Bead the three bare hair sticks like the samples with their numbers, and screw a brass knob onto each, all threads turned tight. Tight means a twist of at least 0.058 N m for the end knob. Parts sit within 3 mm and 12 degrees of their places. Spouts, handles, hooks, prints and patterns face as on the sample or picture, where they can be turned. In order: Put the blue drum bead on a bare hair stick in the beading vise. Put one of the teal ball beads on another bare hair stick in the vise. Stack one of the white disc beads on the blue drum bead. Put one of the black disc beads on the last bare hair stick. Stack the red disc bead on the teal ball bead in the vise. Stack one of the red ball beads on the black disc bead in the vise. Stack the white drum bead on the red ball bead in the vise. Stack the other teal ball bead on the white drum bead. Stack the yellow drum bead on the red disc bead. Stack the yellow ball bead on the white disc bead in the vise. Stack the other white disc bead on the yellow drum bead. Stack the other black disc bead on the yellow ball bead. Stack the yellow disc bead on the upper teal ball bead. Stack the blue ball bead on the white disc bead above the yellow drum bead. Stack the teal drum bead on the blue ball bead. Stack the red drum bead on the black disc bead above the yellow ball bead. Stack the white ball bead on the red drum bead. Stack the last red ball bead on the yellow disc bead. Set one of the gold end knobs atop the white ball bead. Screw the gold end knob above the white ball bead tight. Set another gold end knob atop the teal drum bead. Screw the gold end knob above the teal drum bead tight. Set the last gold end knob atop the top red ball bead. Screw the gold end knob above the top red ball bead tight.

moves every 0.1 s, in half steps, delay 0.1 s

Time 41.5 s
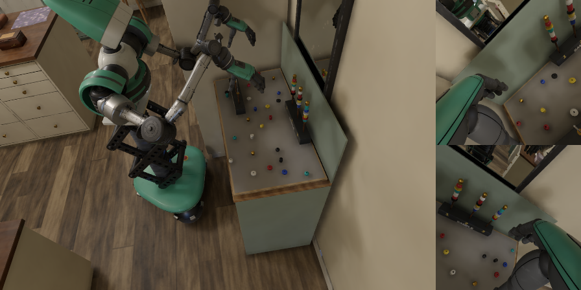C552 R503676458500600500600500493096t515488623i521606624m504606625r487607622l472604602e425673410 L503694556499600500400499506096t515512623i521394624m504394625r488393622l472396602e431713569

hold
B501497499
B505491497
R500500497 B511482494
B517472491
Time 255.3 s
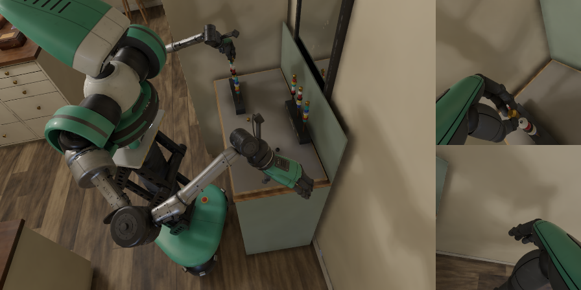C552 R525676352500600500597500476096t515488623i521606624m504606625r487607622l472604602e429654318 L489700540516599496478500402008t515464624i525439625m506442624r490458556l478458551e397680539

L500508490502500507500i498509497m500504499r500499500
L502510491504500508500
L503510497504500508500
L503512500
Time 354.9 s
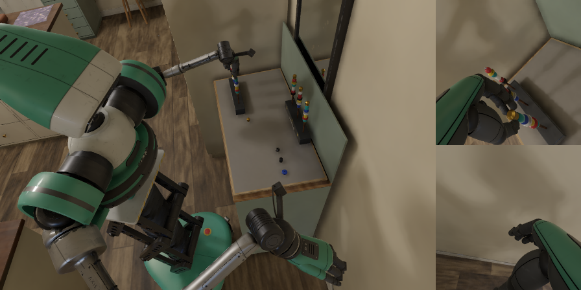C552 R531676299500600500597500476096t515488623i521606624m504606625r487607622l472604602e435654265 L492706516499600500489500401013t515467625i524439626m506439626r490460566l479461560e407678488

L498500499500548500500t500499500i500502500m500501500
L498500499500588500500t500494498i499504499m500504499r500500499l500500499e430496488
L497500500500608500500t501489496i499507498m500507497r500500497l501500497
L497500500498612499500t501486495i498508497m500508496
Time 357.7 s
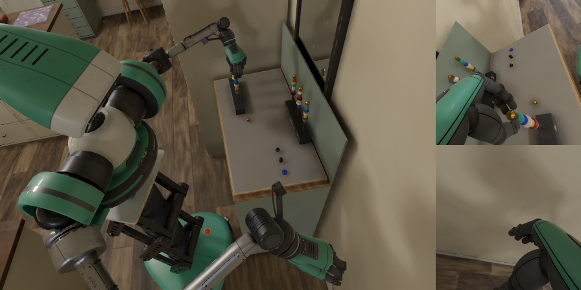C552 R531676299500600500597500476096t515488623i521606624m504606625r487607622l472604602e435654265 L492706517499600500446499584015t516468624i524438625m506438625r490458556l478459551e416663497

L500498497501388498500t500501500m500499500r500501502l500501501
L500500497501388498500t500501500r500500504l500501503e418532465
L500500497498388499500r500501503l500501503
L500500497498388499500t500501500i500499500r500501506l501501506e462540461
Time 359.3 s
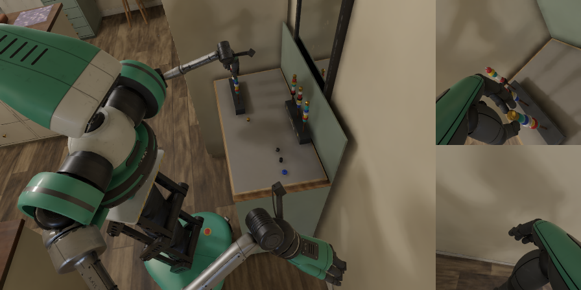C552 R531676299500600500597500476096t515488623i521606624m504606625r487607622l472604602e435654265 L492706516500600500490500400019t515470624i524436625m506436625r490460566l479461559e407680487

Lt500495500i500504500m500505500
L500500500500502500500
L498500499500504500500i500504500
L498500499500512500500t499500500i500504500m500499500
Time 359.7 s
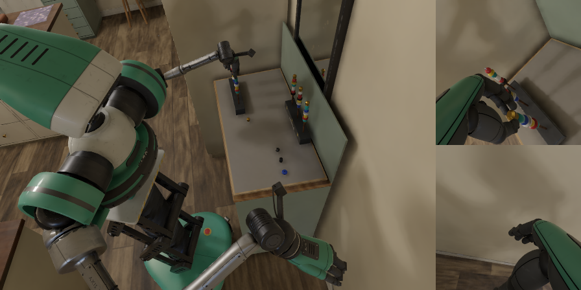C552 R531676299500600500597500476096t515488623i521606624m504606625r487607622l472604602e435654265 L492706516499600500489500401012t516466625i524439625m506439626r490460566l479461559e407680487

L498500499499548502500t499499500i500501500m500501500
L498500499499588502500t500492498i499503499m500505498r500500499l500500499
L497500500500608500500t501486495i499506498m500508497r500500497l500500497e426490487
L497500500500612497500t502482493i498509497m499510496
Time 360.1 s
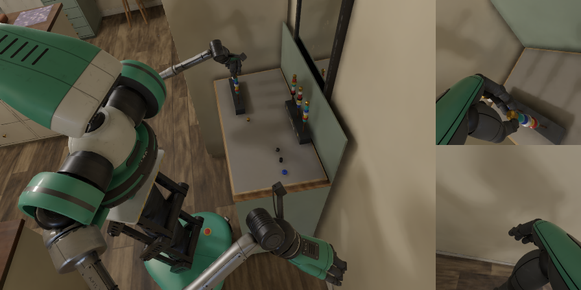C552 R531676299500600500597500476096t515488623i521606624m504606625r487607622l472604602e435654265 L492706516498600500448499415010t515465624i524440625m506439626r490460565l479461559e400680486

L497500500500612497500r500500497l501499497
L499500502498612499500m499510496r500500497l501499498
L500498503498612499500m500510496l501499498
L500498503498612499500t501484494i499509497r500500497l500500498
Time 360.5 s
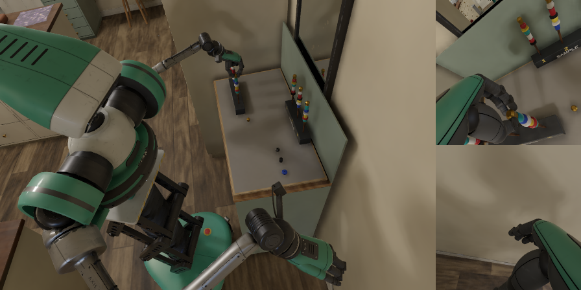C552 R531676299500600500597500476096t515488623i521606624m504606625r487607622l472604602e435654265 L492707516498600500402498480008t516464624i523441625m505440625r491460561l479460555e391675485

L499498502500612497500
L500498500500612497500t500483494r500499497l500500498
L502500501500612500500
L503498500500614500500
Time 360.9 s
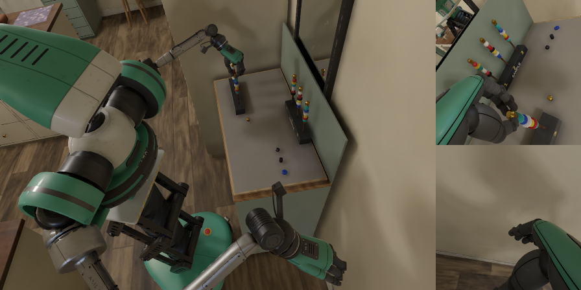C552 R531676299500600500597500476096t515488623i521606624m504606625r487607622l472604602e435654265 L492707517499600500419499558008t516464624i524442625m506441625r491460558l479460553e401670492

L501498498500614500500i498507497r499499498l500499499
L501500498500612500500e598428522
L501500498500612500500
L501498498500604500500
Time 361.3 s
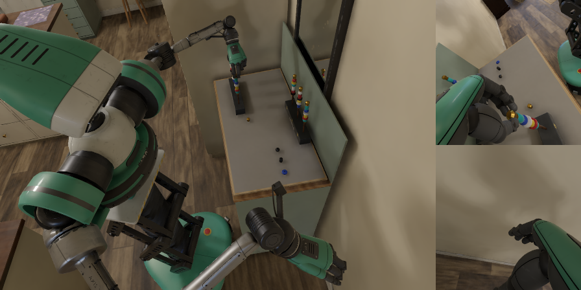C552 R531676300500600500597500476096t515488623i521606624m504606625r487607622l472604602e435654265 L492707517499600500488500599008t515465624i523442625m506441625r490459556l478459552e422658498

L500498500500566500500r500498499l500500499
hold
hold
Lt499488496i499504499m500506498
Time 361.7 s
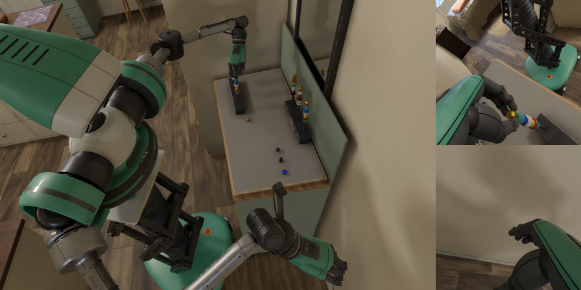C552 R531676299500600500597500476096t515488623i521606624m504606625r487607622l472604602e435654265 L492706517499600500527501596008t516465624i524441625m506441625r490457556l478458551e434648498

Lt499490497m500505498
Lt500497499i500501499m500502499
L500498497500490500500t500501500i500500499m500500499
L500500497500452500500t500501500i500499500m500499500e462536503
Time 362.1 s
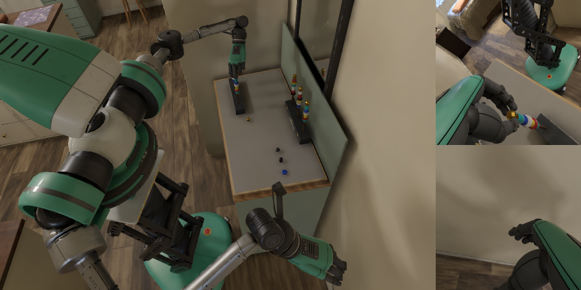C552 R531676299500600500597500476096t515488623i521606624m504606625r487607622l472604602e435654265 L492706517499600500526500596010t516466624i524441625m506441625r490457555l478458551e434647498

L500500497502412501500t500501500i500498500m500498500
L497500500500392500500t500501499i500497500m500497500
L496500502501388498500t501501499m500497500e397572484
L496498499500388500500i500499500
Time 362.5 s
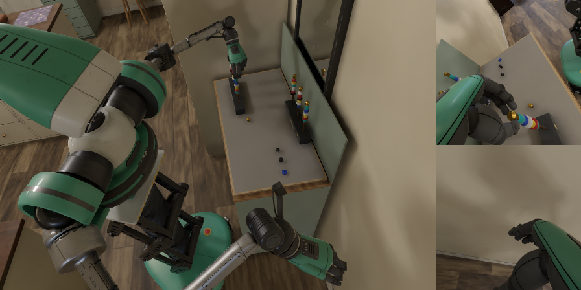C552 R531676299500600500597500476096t515488623i521606624m504606625r487607622l472604602e435654265 L492707517499600500464500593015t515468624i524438625m506438625r490457555l478458551e421659498

L497498497500388500500t500501500m500498500r500501502l500501501
L500498497500386500500i500499501m500499500r500502504l501503503
L500500497500386500500t499501501r500503505l501502505e418528465
L500500497501388498500r500501506e432524466
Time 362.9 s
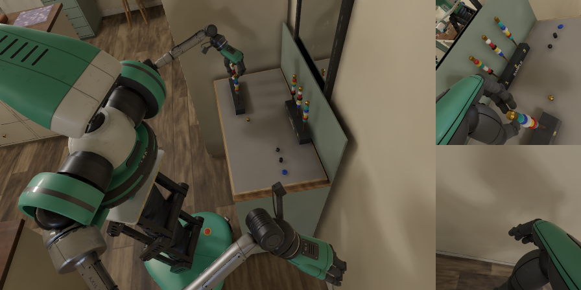C552 R531676299500600500597500476096t515488623i521606624m504606625r487607622l472604602e435654265 L492706517498600500407499536018t516470624i524437625m506436625r490459558l478461553e401671491

L500500497501390498500r500501504e462538461
L501500496500388500500l500499503
L503498497500388500500r500500502
L504502498500388500500r500500502l500500502
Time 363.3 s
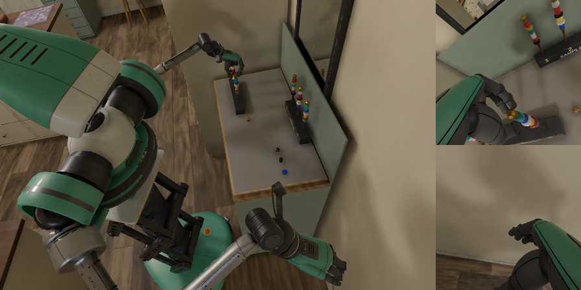C552 R531676299500600500597500476096t515488623i521606624m504606625r487607622l472604602e435654265 L492706516499600500410499457019t515470625i524437626m506436625r490460563l478460557e391677484

L504502498500388500500r500500502l500500502
L504500498499386502500r500500502e571504521
L503500500500394503500l501500501
L502500501502432504500
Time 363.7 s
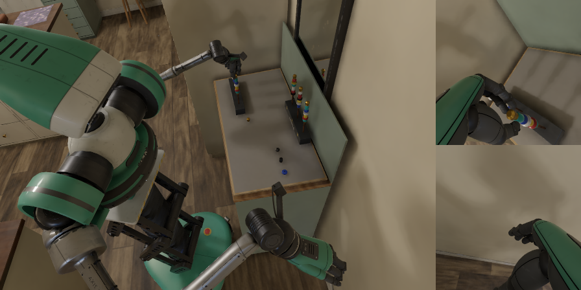C552 R531676299500600500597500476096t515488623i521606624m504606625r487607622l472604602e435654265 L492706516501600499470500405019t515470625i524437626m506436625r490460566l478460559e400681485

L500500500500474503500
hold
hold
hold
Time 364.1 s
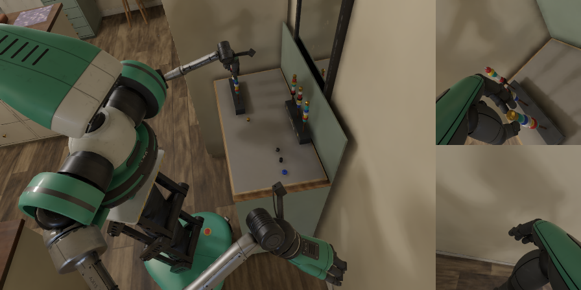C552 R531676299500600500597500476096t515488623i521606624m504606625r487607622l472604602e435654265 L492706516500600500490500400019t515470625i524437626m506436625r490460566l479460559e408681486

Lt500496500i500503500m500503500
L500500500500502500500t500494500i500506500m500505500
L500500500500504500500t500494500
L500500500500512500500t500494500
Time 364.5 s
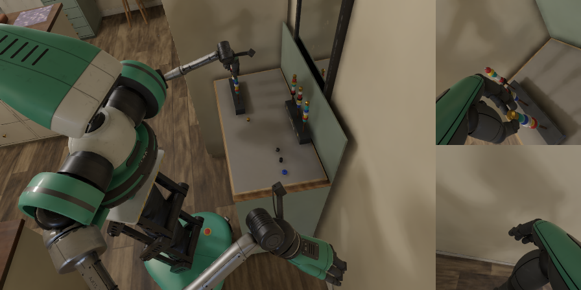C552 R531676299500600500597500476096t515488623i521606624m504606625r487607622l472604602e435654265 L492706516500600500489500401012t515466625i524440626m506439625r490460566l479460559e407681487

L498500499500548500500t500495498i499503499m500502499e458492497
L498500499499588502500t501488496i499506498m500505498r500500498l500500498
L497500500500608500500t502482493i498509496m500508496r500500497
L497500500500612497500t502482493i498510496m500509496l500500497
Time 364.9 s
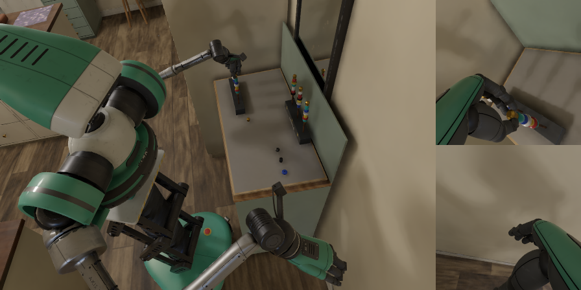C552 R531676299500600500597500476096t515488623i521606624m504606625r487607622l472604602e435654265 L492706516498600499448499415009t515464624i524441626m506440625r490460565l479460558e400679486

L497500500500612497500t502482493i498510496m500510496r500500497
L499500502500612500500r500500497l501500498
L500498503500612500500t501483494r500500497l501499498
L502498501498612499500r500500497l501499498
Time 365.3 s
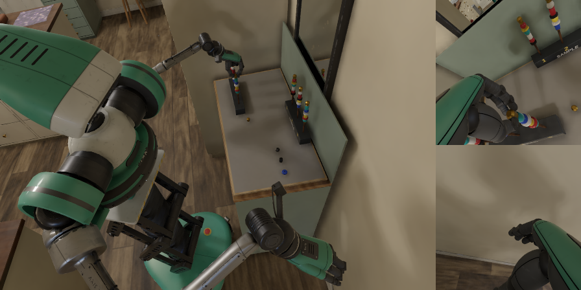C552 R531676299500600500597500476096t515488623i521606624m504606625r487607622l472604602e435654265 L492707516498600500402498480008t516464624i524441625m506440625r490460561l479460556e391676485

L500498500498612499500
L500500500498612499500t501482493i498510497r500499497l500500498
L500500500498614499500
L500498500498614499500l500500498
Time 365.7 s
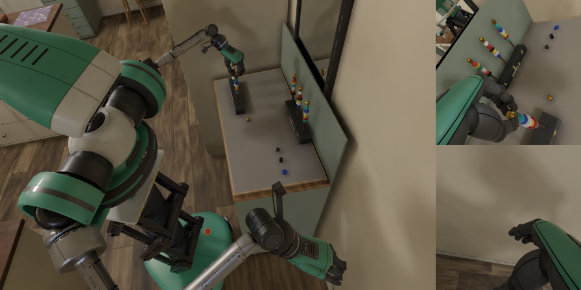C552 R531676299500600500597500476096t515488623i521606624m504606625r487607622l472604602e435654265 L492707517499600500419499558008t516464624i524442625m506441625r491459558l479459553e402670492

L501498498500612500500e594436530
L501500498501612498500i498509497r499499499l500499499
L501500498500612500500
L501498498500604500500
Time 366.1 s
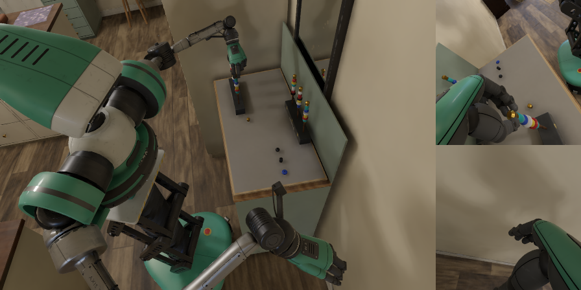C552 R531676299500600500597500476096t515488623i521606624m504606625r487607622l472604602e435654265 L492707517499600500488500599008t517465624i524442625m506442625r490459557l479459552e421658498

L500498500500566500500t499480493m500506497r500499499
hold
hold
Lt497481493r500499499l500500499
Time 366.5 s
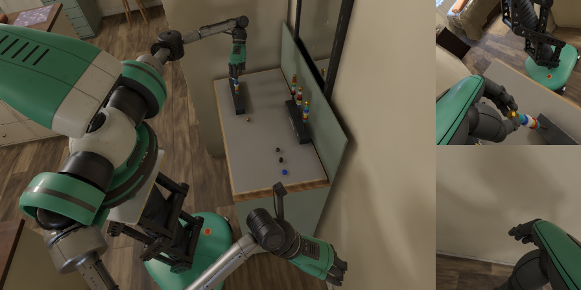C552 R531676299500600500597500476096t515488623i521606624m504606625r487607622l472604602e435654265 L493706517499600500527500596008t518465625i524442626m506442625r490458556l478458551e434648498

Lt497486495i499507497m500505497
Lt499495498i500502499m500502499r499500500l500500501
L498498499500490500500t500501500i500499500m500499500r500501501l500500501
L498500499500452500500t500501500e462534503
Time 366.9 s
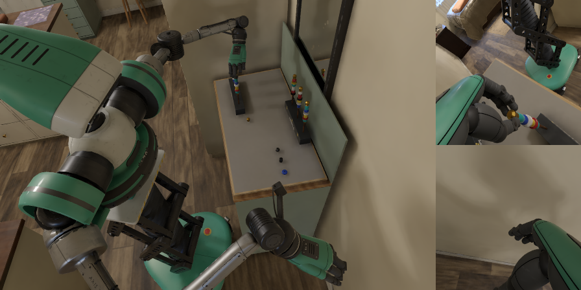C552 R531676299500600500597500476096t515488623i521606624m504606625r487607622l472604602e435654265 L493706517499600500526500596009t518465624i525441626m506441625r490457556l478458551e434648498

L498500499500414500500t500502500i499498500m500498500
L496500499500392500500t500501500i500498500m500497500
L496500499501388498500t500503500i500496500m500496500e397572484
L497498500501386498500
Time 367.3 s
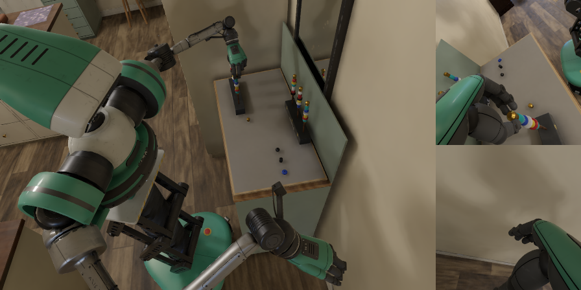C552 R531676299500600500597500476096t515488623i521606624m504606625r487607622l472604602e435654265 L492707516499600500464500593015t518468625i524439626m506439625r490458557l478458552e421659498

L498498499500388500500i500497500r500501502l501500501
L500498497500388500500t499501500i500499500r500501504l500500503
L500500497500388500500t498500500l501502505e420528466
L500500497500388500500l500501503
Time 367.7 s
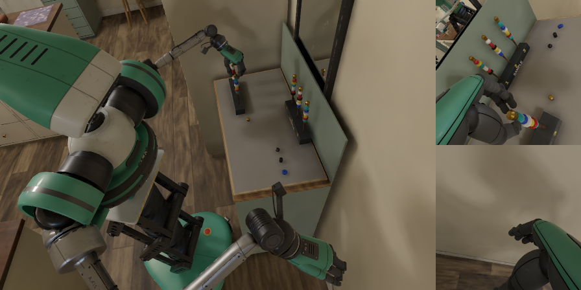C552 R531676299500600500597500476096t515488623i521606624m504606625r487607622l472604602e435654265 L492706517499600500407498537020t517471625i524436626m506436625r490459559l478459554e401671491

L500500497498388499500r500501505l501502504e459536465
L501500496500388497500e486546466
L503500497500388500500r500500504l501501503
L505498497500388500500r500500502
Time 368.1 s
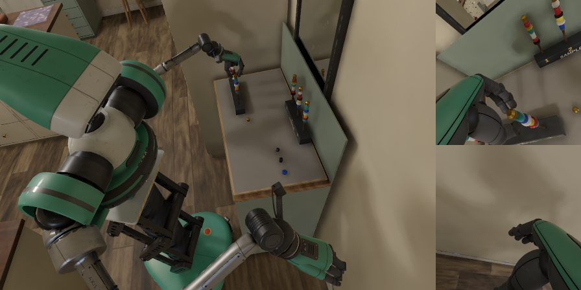C552 R531676299500600500597500476096t515488623i521606624m504606625r487607622l472604602e435655265 L492706516499600500410499457020t515471625i524436626m506436625r490460564l479461558e391678484

L504500498500386500500l500500501
L503502500500386503500e569500520
L503500500500394503500
L502498501500434503500
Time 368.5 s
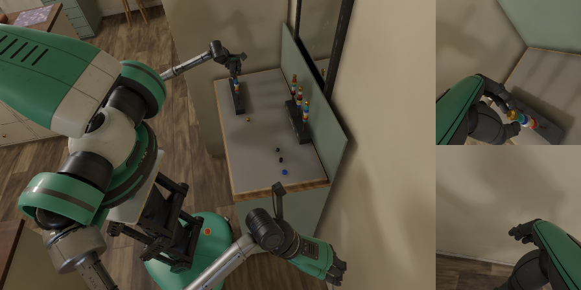C552 R531676299500600500597500476096t515488623i521606624m504606625r487607622l472604602e435654265 L492706516500600500470500404020t515471625i524436626m506436625r490460566l479461560e400681485

L500500500500474503500
hold
hold
L498500499
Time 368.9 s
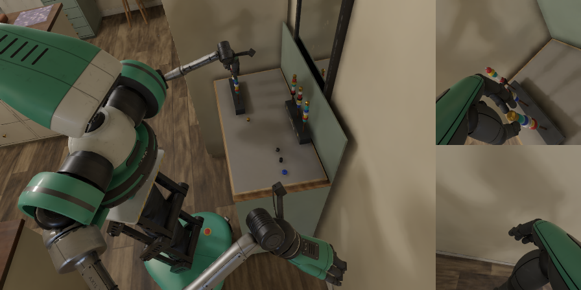C552 R531676299500600500597500476096t515488623i521606624m504606625r487607622l472604602e435654265 L492706516500600500491500400020t515471625i524436626m506436625r490460566l479461560e408681486

hold
Lt500493499i500506499m500504500
L500502500500502500500e496494505
L500500500500504500500i499506500m500505500
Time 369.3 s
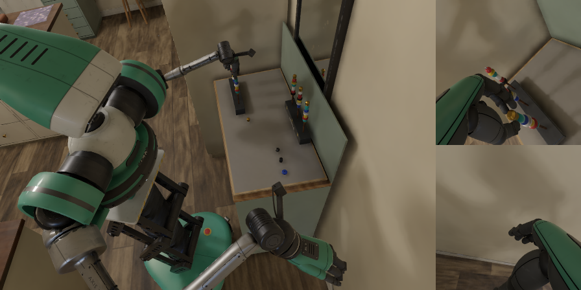C552 R531676299500600500597500476096t515488623i521606624m504606625r487607622l472604602e435654265 L492706516499600500490500400014t515468625i524439625m506438625r490460566l479461560e408681486

L500500500500504500500t500501500i499500500m500501500
L498500499499528502500t500494498i499502499m500503499r500500499l500500499
L498500499499570502500t501486496i499505498m499506497r500500497l501500497
L498500499500600500500t501482494i499508497m499508496e424494485
